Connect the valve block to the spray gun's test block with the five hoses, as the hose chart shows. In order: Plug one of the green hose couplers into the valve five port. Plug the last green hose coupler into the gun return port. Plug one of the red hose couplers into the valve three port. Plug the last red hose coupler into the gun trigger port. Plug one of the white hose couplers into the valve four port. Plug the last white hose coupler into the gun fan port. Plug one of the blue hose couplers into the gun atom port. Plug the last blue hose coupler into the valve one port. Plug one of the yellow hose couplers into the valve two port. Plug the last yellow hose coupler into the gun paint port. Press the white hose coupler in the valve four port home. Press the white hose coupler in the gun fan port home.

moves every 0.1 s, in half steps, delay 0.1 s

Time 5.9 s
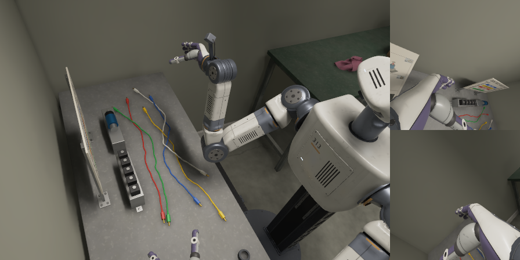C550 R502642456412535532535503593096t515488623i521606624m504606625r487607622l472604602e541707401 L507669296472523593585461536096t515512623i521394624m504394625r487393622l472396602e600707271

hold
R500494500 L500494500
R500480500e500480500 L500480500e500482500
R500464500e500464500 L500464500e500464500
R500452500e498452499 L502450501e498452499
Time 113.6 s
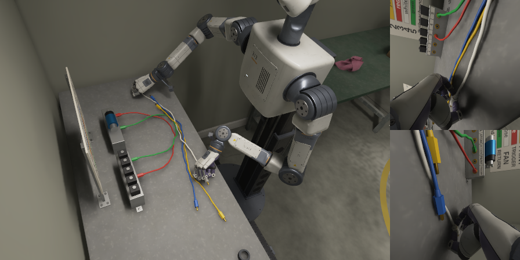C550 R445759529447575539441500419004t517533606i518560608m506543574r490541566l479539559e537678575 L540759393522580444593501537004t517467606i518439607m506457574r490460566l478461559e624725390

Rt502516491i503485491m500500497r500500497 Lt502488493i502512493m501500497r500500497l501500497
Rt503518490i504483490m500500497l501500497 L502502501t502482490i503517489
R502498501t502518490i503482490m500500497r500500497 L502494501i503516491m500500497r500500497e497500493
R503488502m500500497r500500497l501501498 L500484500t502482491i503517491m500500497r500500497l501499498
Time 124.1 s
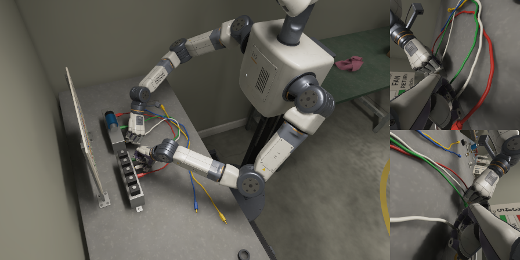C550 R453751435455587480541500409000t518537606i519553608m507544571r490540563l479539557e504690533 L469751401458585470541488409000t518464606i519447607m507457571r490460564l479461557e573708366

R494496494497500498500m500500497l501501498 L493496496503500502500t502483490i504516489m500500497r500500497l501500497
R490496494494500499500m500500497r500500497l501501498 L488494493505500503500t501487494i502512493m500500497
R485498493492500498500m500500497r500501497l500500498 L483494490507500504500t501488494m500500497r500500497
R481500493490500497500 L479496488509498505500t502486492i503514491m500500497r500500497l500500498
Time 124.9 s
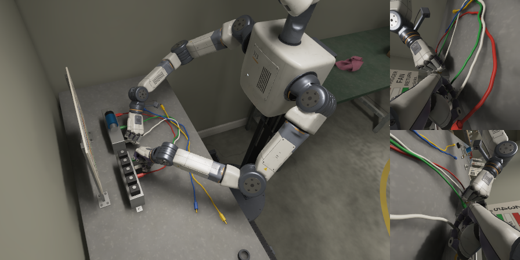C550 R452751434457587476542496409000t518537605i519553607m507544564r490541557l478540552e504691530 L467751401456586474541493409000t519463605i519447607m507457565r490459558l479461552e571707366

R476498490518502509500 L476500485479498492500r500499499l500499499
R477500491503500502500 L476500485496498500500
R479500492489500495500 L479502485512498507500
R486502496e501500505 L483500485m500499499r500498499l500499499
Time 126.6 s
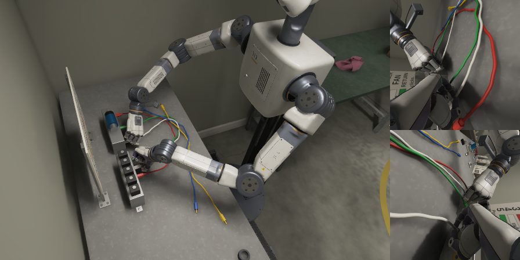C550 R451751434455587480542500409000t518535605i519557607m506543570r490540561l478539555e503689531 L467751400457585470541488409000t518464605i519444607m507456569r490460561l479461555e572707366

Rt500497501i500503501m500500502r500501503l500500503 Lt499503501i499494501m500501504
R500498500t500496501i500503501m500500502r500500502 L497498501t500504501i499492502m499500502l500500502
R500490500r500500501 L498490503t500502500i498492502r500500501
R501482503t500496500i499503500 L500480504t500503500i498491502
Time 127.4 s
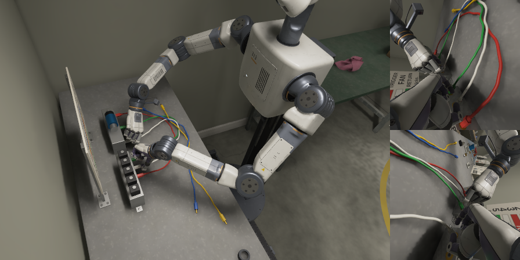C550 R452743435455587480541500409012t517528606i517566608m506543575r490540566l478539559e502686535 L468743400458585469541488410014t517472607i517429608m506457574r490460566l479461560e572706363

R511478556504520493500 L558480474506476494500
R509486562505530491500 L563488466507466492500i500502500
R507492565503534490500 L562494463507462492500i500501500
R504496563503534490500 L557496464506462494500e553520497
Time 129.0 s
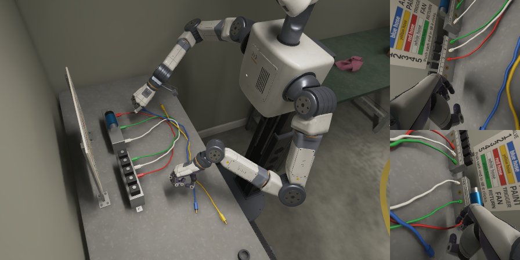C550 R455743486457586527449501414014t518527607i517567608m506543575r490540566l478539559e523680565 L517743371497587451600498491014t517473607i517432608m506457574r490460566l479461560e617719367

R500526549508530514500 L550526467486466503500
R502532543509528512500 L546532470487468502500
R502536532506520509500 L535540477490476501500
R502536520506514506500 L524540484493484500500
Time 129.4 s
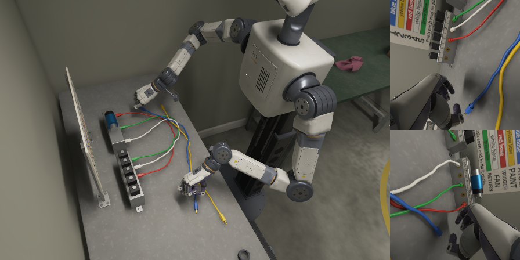C550 R455748494456581539434500425014t518527607i517567608m506543575r490540566l478539559e528685565 L526748365506583444599500512014t517473607i517432608m506457574r490460566l479461560e625721372

R498522511 L511526493
hold
R500500500
hold
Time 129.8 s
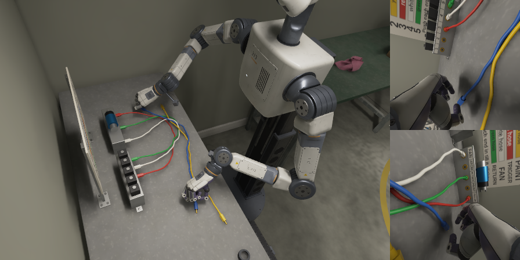C550 R455752496456580542431500427014t518527607i517567608m506543575r490540566l478539559e529688564 L528753364509582443599500516014t517473607i517432608m506457574r490460566l479461560e627721373

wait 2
R503500495501494503500 L499500495498502492500
R508502491502486504500 L499500490496506484500
R510506492502480504500 L500504488495508478500
R507510492502480504500 L501510491495508478500
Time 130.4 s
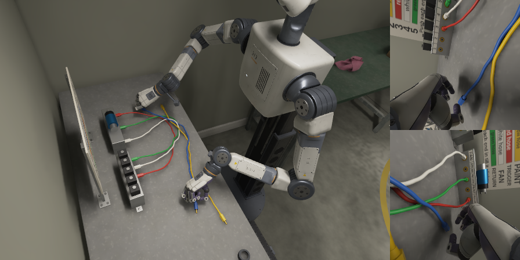C550 R456752495452578540436500423014t518527607i517567608m506543575r490540566l478539559e530687565 L528753363514580441599493514014t517473607i517432608m506457574r490460566l479461560e624721371

R505514496502484504500 L500512493497506482500
R504518498502488504500e499496502 L499514497499506486500
R501522498 L500520500
R500524500500498500500 L500524500
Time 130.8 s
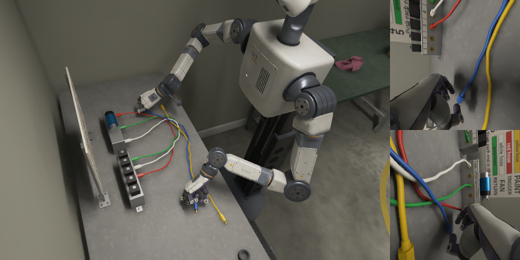C550 R457755494446576536444500417014t518527607i517567608m506543575r490540566l478539559e530686566 L528755361520577439598481509014t517473607i517432608m506457574r490460566l479461560e621721370

R502522501 L500522500
R500516500 L500516500
L500508500
hold
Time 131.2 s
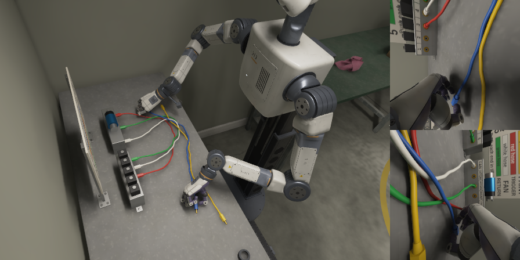C550 R457759494446577536445500417014t518527607i517567608m506543575r490540566l478539559e530688565 L528759361520577439598482509014t517473607i517433607m506457574r490460566l479461560e621721371

hold
Rt500505500i500495500 L502506501499500497500t500495500i500504501
hold
Ri501495500 Li500504501
Rt500502500i501495500 Lt500498500i501505500
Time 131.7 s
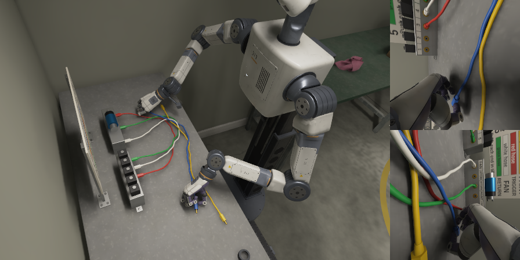C550 R457759494446577536445500417008t518531607i518564608m506543575r490540566l478539559e530688565 L528759361520576439598482509009t517470607i517435608m506457574r490460566l479461560e621721371

Ri501495500 Li501505500
Rt500501500i500495500 Lt500498500i501505500
Rt500499499i500499499 Lt500498500i500505500
Rt501507496i502492495m500500498r500500498l501500499 Lt500497499i500505500
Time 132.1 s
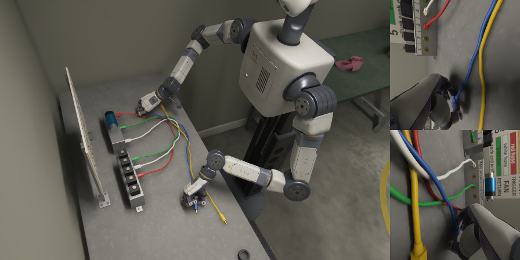C550 R457759494446577535445500417005t517532607i518559609m506543575r490540566l478539559e530688565 L528759361520576439598482509004t517468607i518440608m506457574r490460566l479461560e621721371

Rt502515492i503485491m500500497r500500497l501500497 Lt500501499i500501500
Rt501513495i502488494m500500497 Lt501494496i501506496m500500499r500500498l500500498
Rt501508497i501492496m500500497r500500497 Lt502486492i503513492m501500497r500500497
Rt500507497i500493497m500500497r500500497l501501498 Lt503481489i504517489l501500497
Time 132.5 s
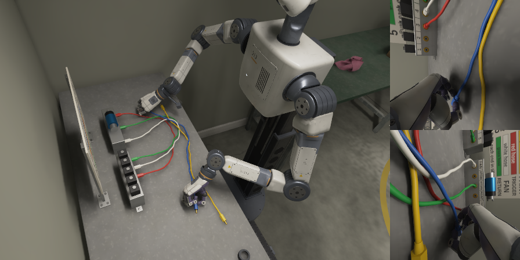C550 R457759494446577536445500417000t518536604i519555606m506543571r490540563l479539557e530688565 L528759361520576439598482509004t517468606i518441607m506457574r490460565l479461559e621721371

Rt501510496i502491496m500500497l501501498 Lm500500497r500500497l501499497
R500492500t501512494i502489494m500500497r500500497l500500498 L503500502t502480489i503518489m500500497r500500497
R500482500t501508497i501491496m500500497r500500497l500500498 L503488499m500500497l500500498
R501470498i498493497m500500497l500500498 L501472498t502482489i503516490m500500497r500500497l500500498
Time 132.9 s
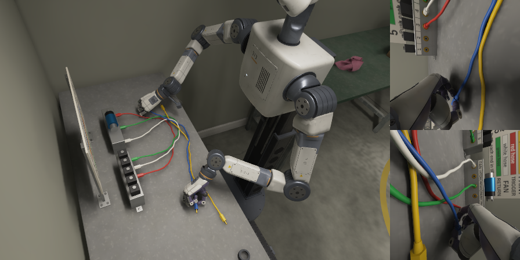C550 R457758494446577536445500417000t517538604i521554606m506544567r490540560l479540555e530687565 L528758362521576439598481509003t518467607i518442607m506457570r490460562l479460556e621721371

R498462499t502508497i501491496m500500497r500501497l500501498 L500462500t502486492i503512493m500500497l500500498
R500472500m500500497l500501498 L500472500t501490495i502508496m500500497r500500497l500499498
Rt501507497m500501498 L500488500m500500497r500499497l500499498
Rt501507497i497495497r499501499l500501499 Lm500500497l500499498
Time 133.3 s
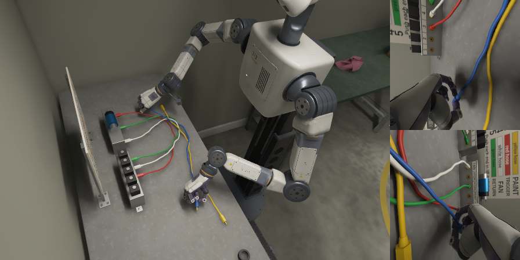C550 R457752494446577536445500417000t518540604i524549606m506544564r491541557l479541552e529684567 L529753361521576439598481509002t518467607i522443608m507457566r491460559l479460553e620721370

Rt501506498i497496498m500501499l500501499 Lt501491495m500499498l500499498
Rt501507498i497495498r499501499 Lr499499499
Rt502508496i499493496r500502499
Rt502510495i500490494
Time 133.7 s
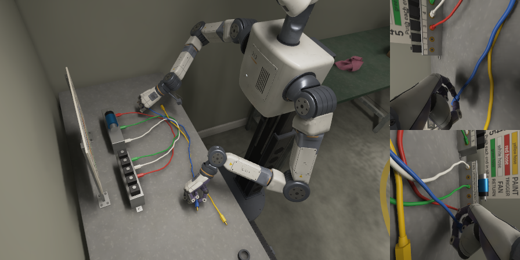C550 R457752494446577536445500417000t517541605i521551607m506545562r490542556l478542551e529684567 L528752361521576439598481509003t518467607i520442608m507456563r490459557l478458551e620721370

Rt502511493i502489492 Lm500499499r500498499
hold
R499496497498498499500t503513493i503487491 L497496501502502501500
R496480491496492495500 L488484500506508501500
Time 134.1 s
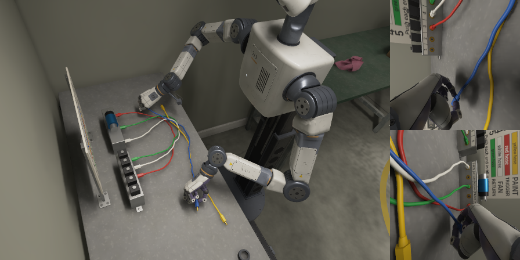C550 R457752494446577535445500417000t517541605i520550607m506545562r490543556l478542551e529684567 L528752361521576439598481509003t518467607i520442608m506455563r490457556l478458551e620720370

R493464481493486489500 L479472499512514503500
R491460473489480479500t503514492i503487490 L472466499520522503500
R493464465488476474500t503516490i503485488 L468468502524526503500
R495466462489474472500t504518489i504484487 L465468504527528502500t502490494i501509494
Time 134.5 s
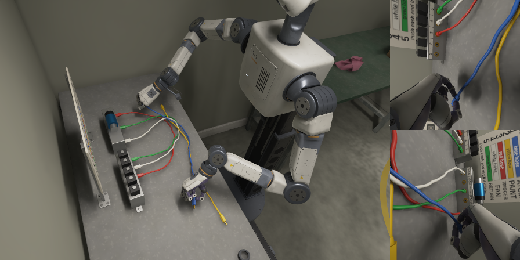C550 R456746489451584525454500411000t517541605i519550608m506545562r490543556l478542551e524676568 L524747362512582445598482496003t518467607i520442608m506455562r490457556l478458551e618718365

R497472458489472472500t504518488i504483486 L468474506527530502500t502488493i501511493
R498478454491470473500t504519488i504482486 L467476508525532501500t502486492i501513492
R498482450494468475500 L465480511522532499500t502484491i501514491
R499486443497466482500 L462484512520532498500t503482489i502516489
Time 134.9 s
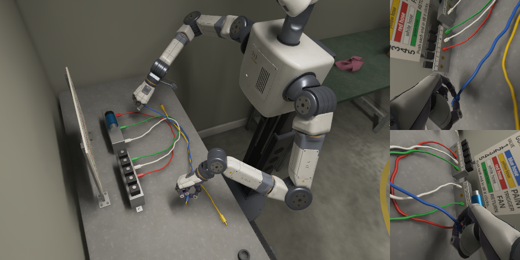C550 R456740478466593510477502403000t517541606i519550608m506545562r490543556l478542551e516671565 L515741364500592460594486468003t518467607i521442608m506455562r490457556l478458551e614715358

R501492440502464489500t504519487i504482485 L459488513517534499500t502480488i501518488
R502498438503464499500 L460490516513536501500
R500502442505466508500 L459494517510538503500i503517488
R502504447504468516500 L459498517506538506500
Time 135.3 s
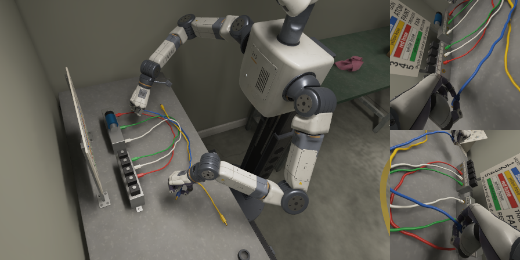C550 R456740466466594503502504400000t517541606i519550608m506545562r490543556l478542551e510674557 L506740368491595470583491444003t518467607i519442608m506455562r490457556l478458551e606711353

R499508452502470524500 L459502517502538508500
R498510457499472528500t504517488i504483486 L462506517497536512500
R496514460500474531500t503516490i503485488 L461508514495536516500
R495516462497476531500t503514491i503486489 L462512512494534517500
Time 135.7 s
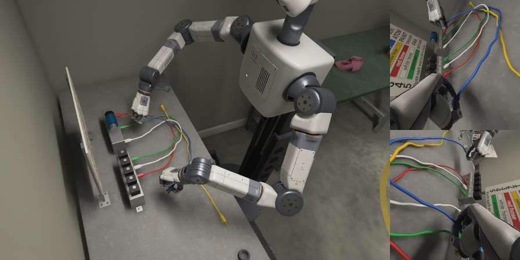C550 R455741457451587496519507402000t517541606i519550608m506545562r490543556l478542551e508678552 L499740371478594473568495427003t518467607i519442608m506455562r490457556l478458551e601709351

R493518465496478533500 L462516509493532519500
R491520469494478534500i503486490 L464520509492530521500
R489524472492480533500 L465522504493528524500
R485526475492486528500 L467524501492520521500
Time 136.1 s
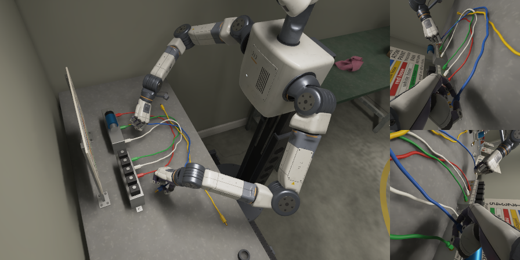C550 R453744450434573485533510406000t517541606i519550608m506545562r490543556l478542551e509682549 L490744373460588475550498413003t518467607i519442608m506455562r490457556l478458551e598709351

R482526480493494524500 L470526496493512519500
R483524482494498517500 L473526495493506515500t502482489i503516490
R484520488495498511500 L478522494497502510500t502486492i502512493m500500499l500499499
R490512494 L488512497t501491495i501508496
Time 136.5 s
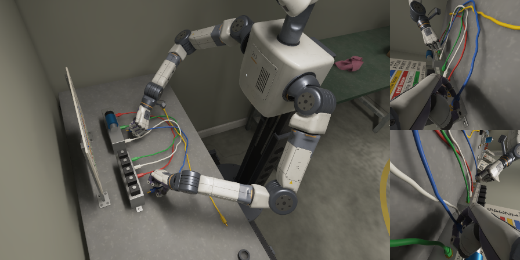C550 R449749445424562478536511407000t517541606i519550608m506545562r490543556l478542551e510688546 L483749372448581475543499410003t519467607i519442608m506455562r490457556l478458551e597710353

R496504500499500502500
hold
Rt503516490i503485488 Lm500500501
Rt503514491i503486489
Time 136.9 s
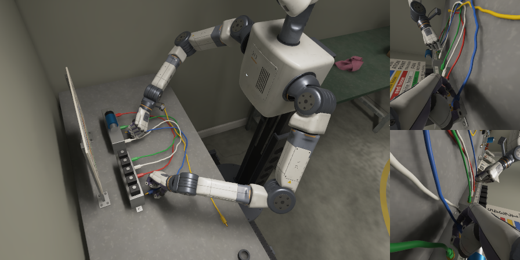C550 R448750445424560477536510407000t517541606i519550608m506545562r490543556l478542551e510688545 L482749372447581475543500410003t519467607i518442608m507455562r490457556l478457550e596710353

R498502499 L498500499500502500500
L497500498500508496500
L495498497501514494500
L494498499503516495500
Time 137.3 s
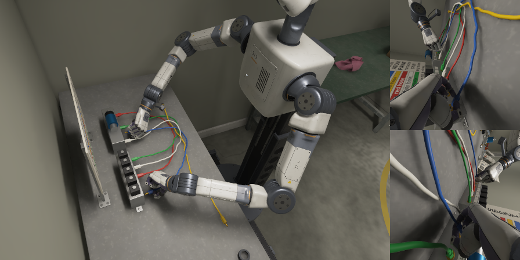C550 R448750445424560477536510407000t517541606i520550608m506545562r490543556l478542551e510688545 L482749372447582477540499408003t519467607i518442608m506455563r490457556l478457550e594708352

L494500499502512497500
L492498498
L492498498
L492500498501500498500
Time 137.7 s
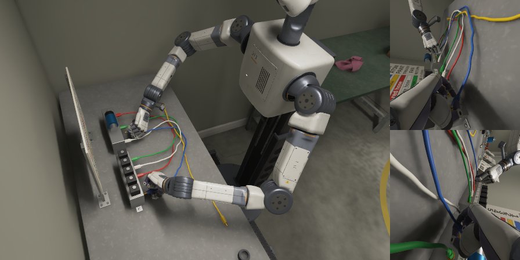C550 R448750445424561477536510407000t517541606i520550608m506545562r490543556l478542551e510688545 L481749371447583481534500406003t519467607i518442608m506455563r490457555l478457550e592707351

L491500495503500499500
L490500494
L488500493505500503500t499490495l500501501
L488500493507500504500t499488493i502510494
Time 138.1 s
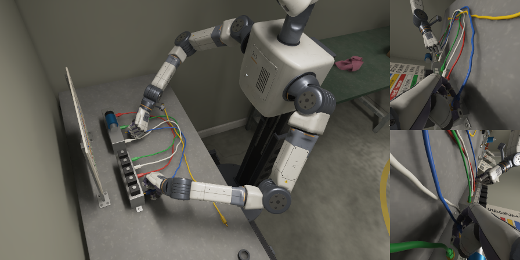C550 R448750445424560477536510407000t517541606i520550608m506545562r490543556l478542551e510688545 L479749371447583482533501406003t520467607i518442608m506455563r490457556l478457550e590707352

L486500492500500500500t499486492i503512493
L485500493487500494500t499485491i503513492
L485500493t499483490i502515490
L489500498503500502500t500481489i499517489
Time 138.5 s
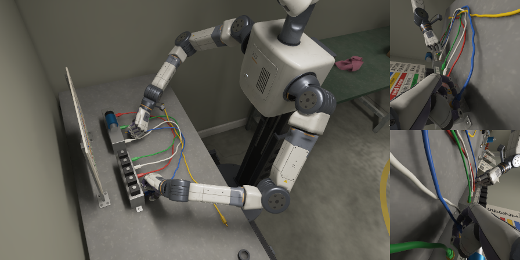C550 R448750445424560477536510407000t517541606i520550608m506545562r490543556l478542551e510688545 L478749370449583480533498406003t519466606i519442608m506455563r490457556l478458551e588706351

L493498496509498505500i503518488
Rt503515491 L499500497502498504500
Rt504517489i504484487 L500500500497500501500
Rt503515490i503485488
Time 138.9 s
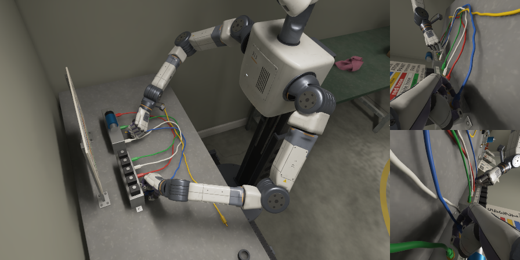C550 R448750445424561477536510407000t517541606i520550608m506545562r490543556l478542551e510688545 L478749370447583482534501406003t520466607i519442608m506455563r490457556l478458551e589706351

Rt503514491i503486489 Lt500483490i503516490
Lt499487493i502512493m500500499l501499499
Lt498490495i501509495
Lt499494497i501506497
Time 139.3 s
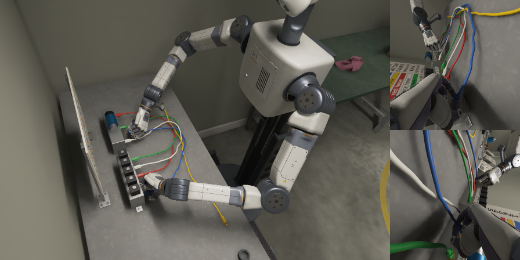C550 R448750445424561477536510407000t517541606i519550608m506545562r490543556l478542551e510688545 L478749370447583481534500406003t519467607i519442608m506455562r490457556l478458550e589706351

Lt500498499i500502499m500500501l500501501
Lt501501500i500499500m500500501
Lt501504501i500497500
Lt500505500i499496500
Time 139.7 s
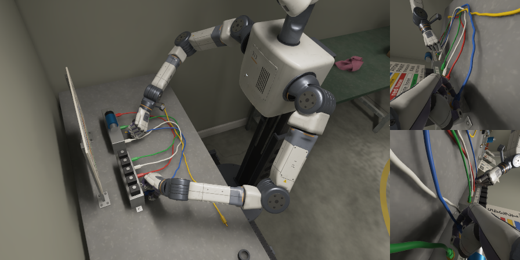C550 R448750445424560477536510407000t517541606i519550608m506545562r490543556l478542551e510688545 L478749370447583481534500406005t520468607i519441608m506455563r490457556l478459551e589706351

hold
Lt499500499i499497500m500501503r500501502l500500501
Lm500501506r500504504l501501504
L503502502498498499500t499498500r500501505l501501503
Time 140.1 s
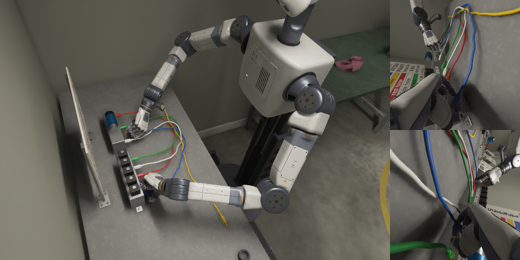C550 R448750445424561477536510407000t517541606i519550608m506545562r490543556l478542551e510688545 L478749370447583481533500406010t519471607i518437608m506455564r490457557l478459552e589706351

L516508508499488497500t499499500m500500506r500501503l501502505
L525512513502482497500m500500506r500500506l500500503
L520508510m500501505l500500503
L507502504500496500500l500500502
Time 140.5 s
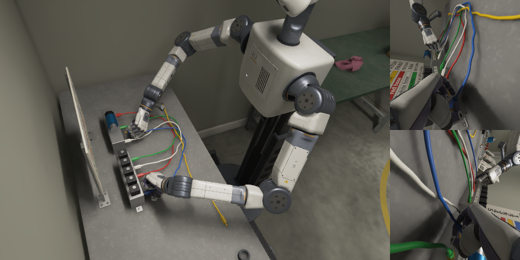C550 R448750445424561477536510407000t517541606i519550608m506545562r490543556l478542551e510688545 L481751372450584478541500409009t518470607i518436608m507456572r490459563l478460557e593708352

Lr500500502
hold
Ll501500501
hold
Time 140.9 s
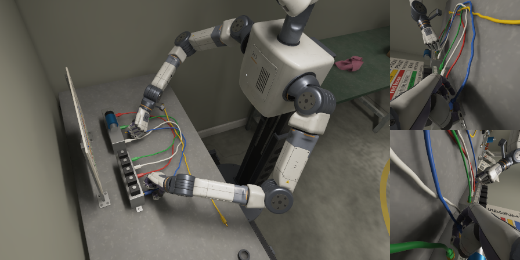C550 R448750445424560477536510407000t517541606i519550608m506545562r490543556l478542551e510688545 L482751372450584477541500409008t518470606i518436608m507457574r490460566l479460559e594708352

hold
Lt500495500i501505500
hold
Li501505500
Li500505500
Li500505500
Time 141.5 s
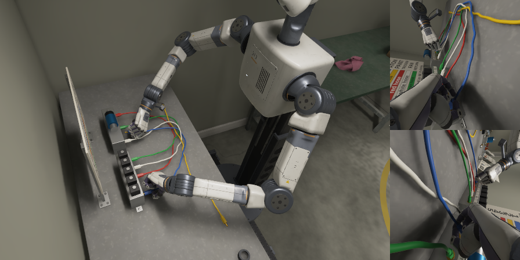C550 R448750445424560477536510407000t517541606i519550608m506545562r490543556l478542551e510688545 L482751372450584477541500409001t518465607i519441608m507457574r490460566l479460559e594708352

Lt499504500i500505500
Lt499501499i500501499
Lt501492496i502508495m500500499r500500498l500500499
Lt502486493i503512492m500500497r500500497l500500497
